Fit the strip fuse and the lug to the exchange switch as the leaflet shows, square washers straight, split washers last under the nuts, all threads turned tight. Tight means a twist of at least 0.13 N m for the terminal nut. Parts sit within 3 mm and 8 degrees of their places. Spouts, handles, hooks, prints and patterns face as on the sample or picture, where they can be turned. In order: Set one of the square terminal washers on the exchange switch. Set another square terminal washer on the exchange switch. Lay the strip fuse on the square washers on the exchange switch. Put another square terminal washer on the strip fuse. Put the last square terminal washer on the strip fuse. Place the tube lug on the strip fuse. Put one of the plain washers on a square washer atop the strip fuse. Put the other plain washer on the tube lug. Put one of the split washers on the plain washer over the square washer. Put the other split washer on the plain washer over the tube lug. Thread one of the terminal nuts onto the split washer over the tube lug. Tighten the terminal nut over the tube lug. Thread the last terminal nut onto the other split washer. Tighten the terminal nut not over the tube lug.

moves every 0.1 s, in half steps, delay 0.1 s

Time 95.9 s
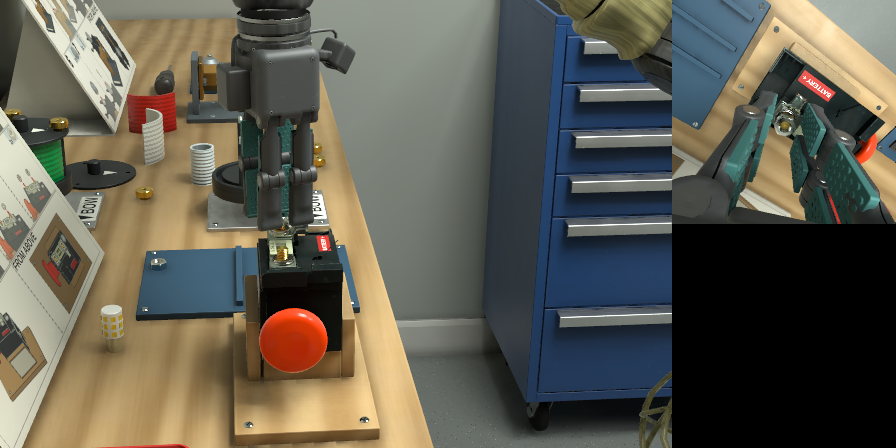C522 R488594489500600500543500410025e505520607

Re495506503
hold
hold
R502500498500500500475
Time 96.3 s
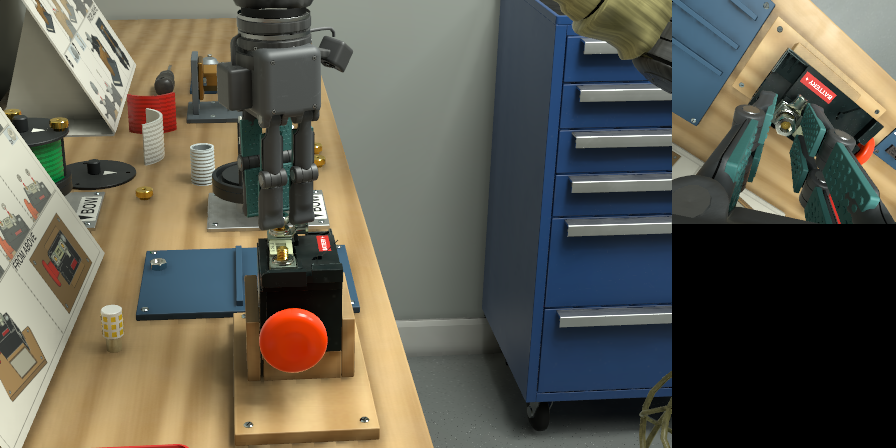C522 R488594490500600500544500410025e505521608

hold
hold
hold
R500500500500526500500
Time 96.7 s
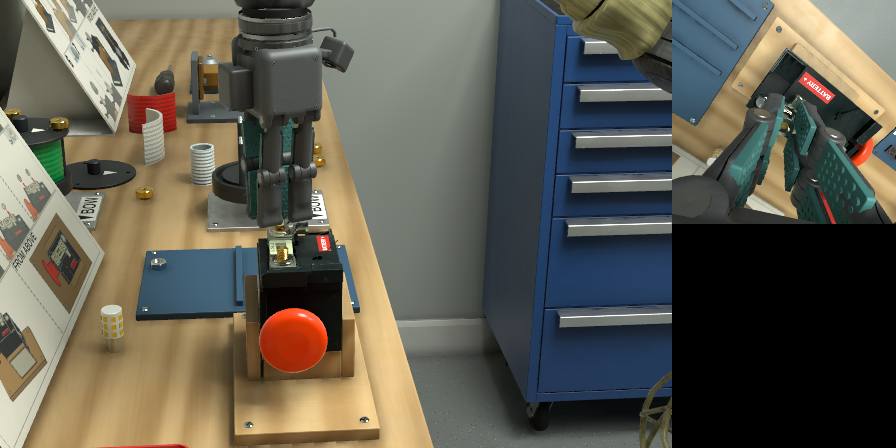C522 R488594489500600500545500410013e505521608

R500500500500570500500
R500500500500598500500e522466492
R500500500502608500500
R500500500502610500500e529460487
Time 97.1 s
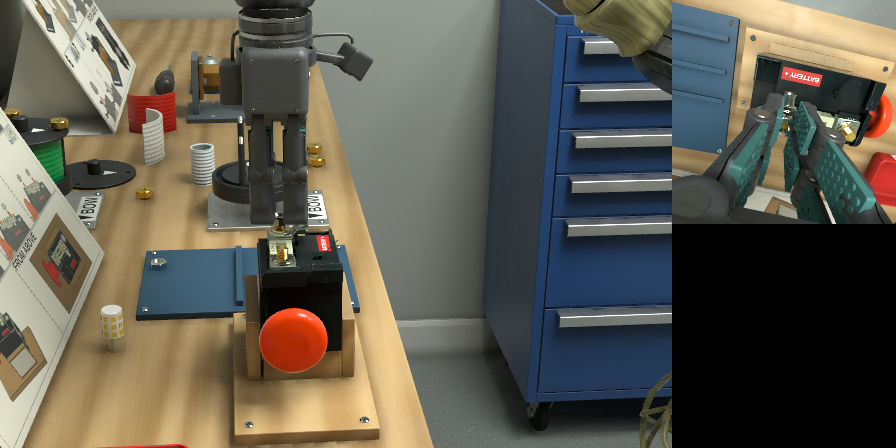C522 R488594489500600500491500400013e508516607

R500500500502608500500
R500500500500608500500
R500500500500608500500e536456480
R500500500502610498500
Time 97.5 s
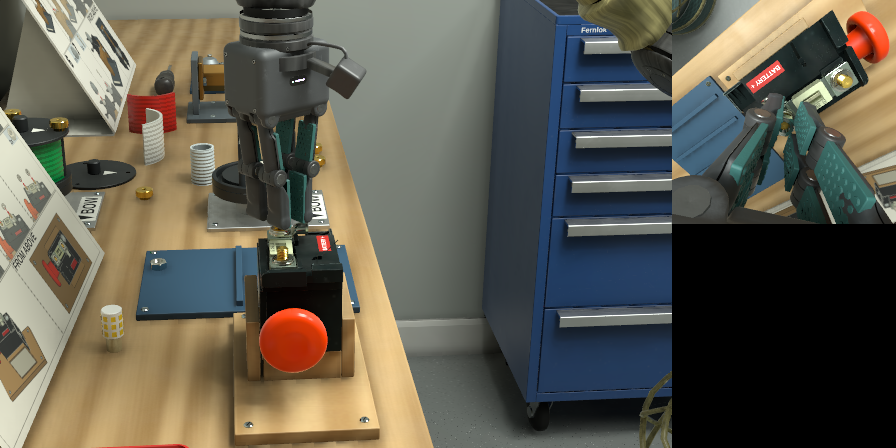C522 R488594490500600499420499439013e515507603

R500500500502612498500e541456472
R500500500502612500500
R500500500502614500500e548454466
R500500500502614500500
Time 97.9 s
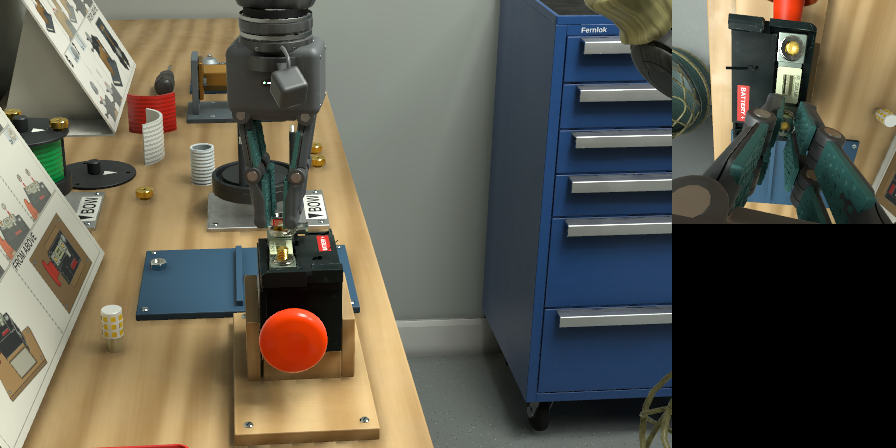C522 R488594490500600499402500520013e524497598

R500500500502614498500
R500500500502616498500e559460453
R500500500502616500500
R500500500502614500500
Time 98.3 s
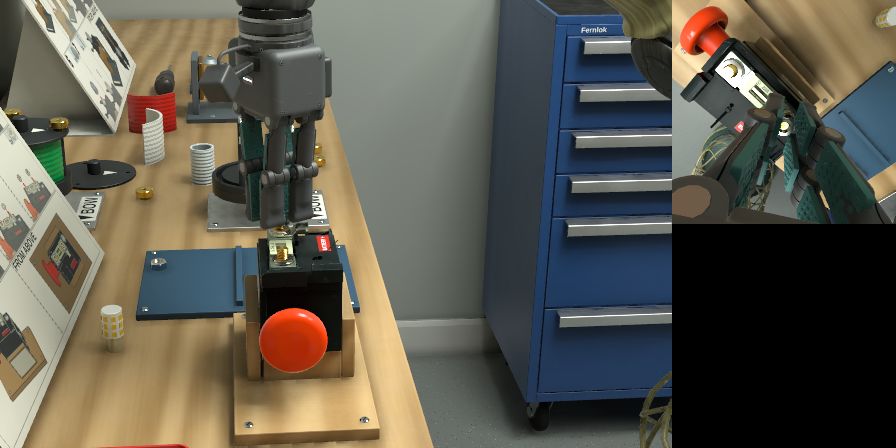C522 R488594490500600499453501588013e536488589

R500502500502614500500e565470442
R500502500502614500500
R500502500502614498500
R500502500502614498500e568486434
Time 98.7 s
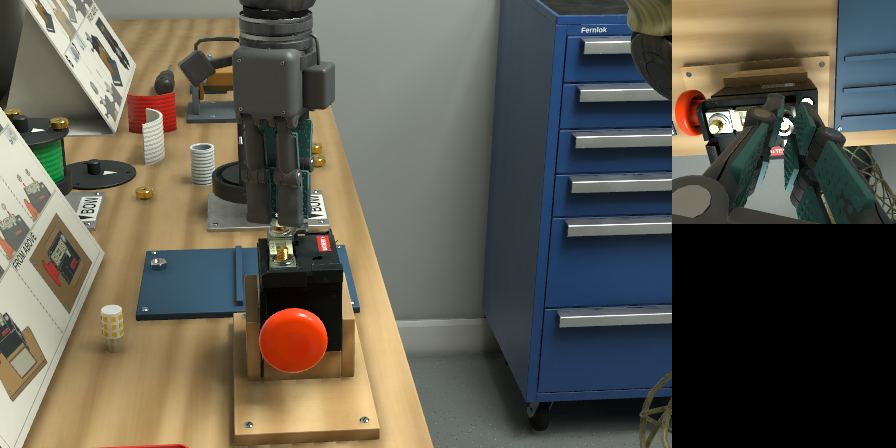C522 R488594490500600499537501593013e550481577

R500502500502614500500
R500502500502614500500e569496429
R500502500502614500500
R500502500502604500500
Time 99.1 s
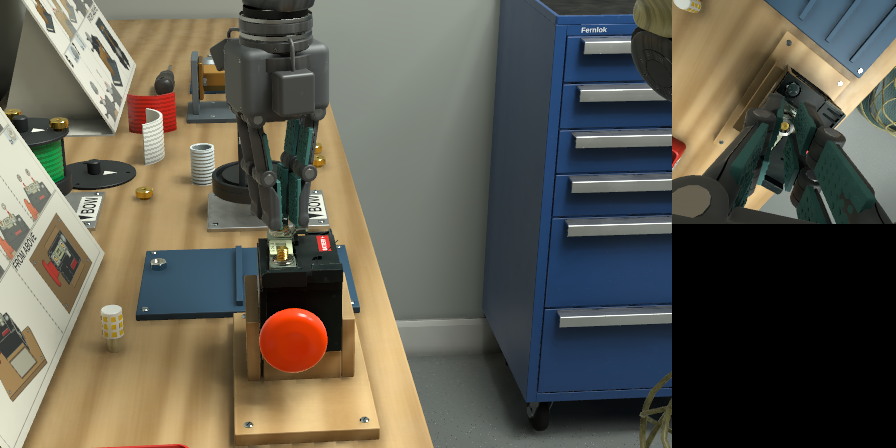C522 R488594490500600499595500531013e564478563

R500502500502562500500
hold
R500502500
hold
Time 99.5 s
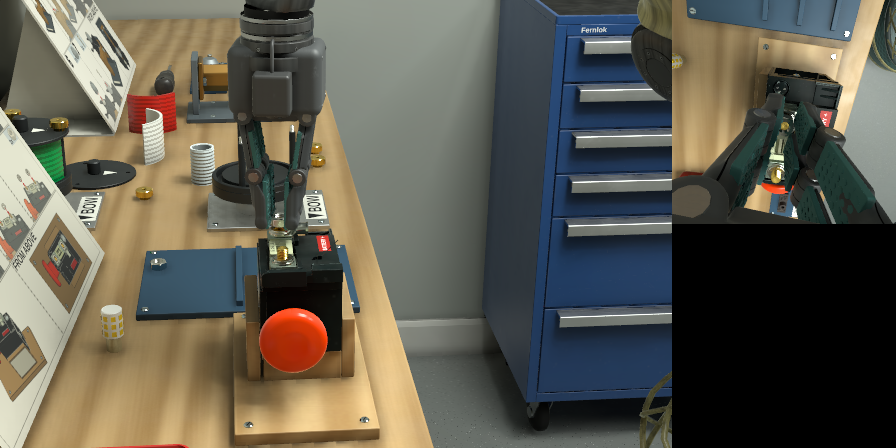C522 R488594490500600499600500493013e573479553

R500502500502500500512
hold
hold
hold
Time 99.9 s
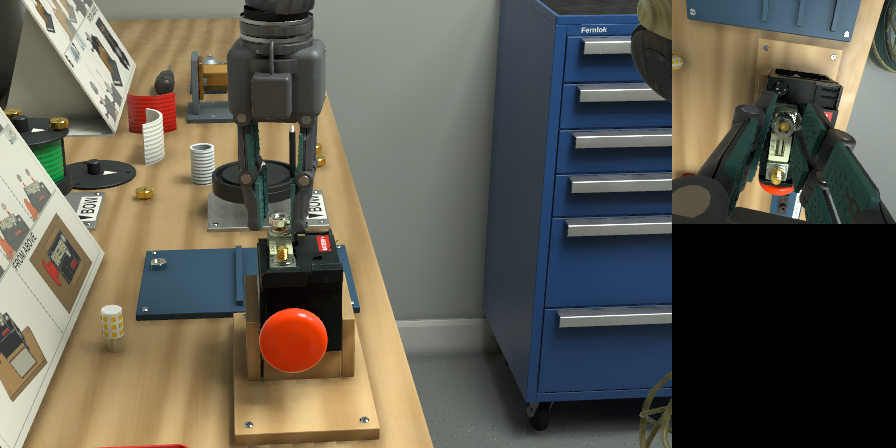C522 R488594490500600500600500493025e573479553

R502498498500490500500e488498512
R502498500500452500500
R500500502500414500500
R500500502500398500500
